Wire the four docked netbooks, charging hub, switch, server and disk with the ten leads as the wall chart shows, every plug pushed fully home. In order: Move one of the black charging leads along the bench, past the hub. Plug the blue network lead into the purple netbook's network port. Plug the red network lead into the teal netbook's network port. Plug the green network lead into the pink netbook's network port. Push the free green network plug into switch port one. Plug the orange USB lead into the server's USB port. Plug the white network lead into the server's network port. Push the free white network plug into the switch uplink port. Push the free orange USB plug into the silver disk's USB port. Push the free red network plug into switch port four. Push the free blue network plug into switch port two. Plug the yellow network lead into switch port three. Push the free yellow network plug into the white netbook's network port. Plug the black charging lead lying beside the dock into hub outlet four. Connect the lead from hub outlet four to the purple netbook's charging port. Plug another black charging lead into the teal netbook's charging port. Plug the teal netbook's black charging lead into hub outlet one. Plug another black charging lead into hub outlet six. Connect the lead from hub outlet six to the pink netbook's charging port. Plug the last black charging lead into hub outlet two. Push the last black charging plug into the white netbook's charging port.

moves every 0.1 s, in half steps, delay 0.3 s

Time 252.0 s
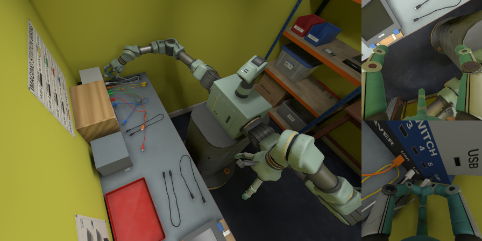C556 R394710483429569487442455568000t500492633i505503631m493507634e503664509 L580650292500600500452500587142t500582647i571459647m429459647e634627267

R494494496500502500500
R494494496500504500500t500509494i492495494m511491490
R492494495t500510493i491494493m513490489
Rt500511492i490494491m514489487
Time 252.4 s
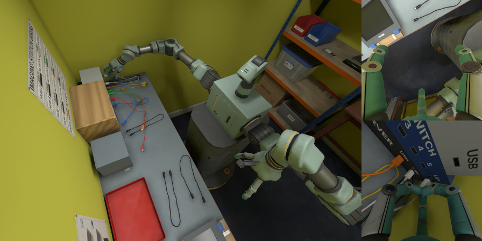C556 R393709483429570487442455568000t500492633i505503631m493507634e503664509 L580650292500600500452500587142t500582647i571459647m429459647e634627267

hold
hold
hold
hold
